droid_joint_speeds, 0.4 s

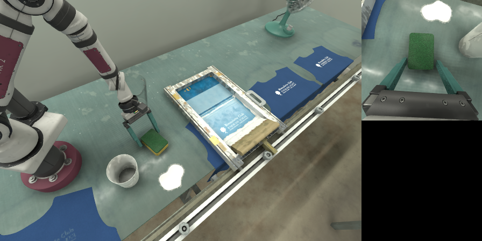R joints -51 40 127 117 -37 164, 296 169 23, 41 -29 -87, -58 -81 0, 79. Camera 444 -130 619, -5 56 -83, 99 15 5

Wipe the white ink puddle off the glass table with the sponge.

[0.00, 0.00, 0.00, 0.00, 0.00, 0.00, 0.48]
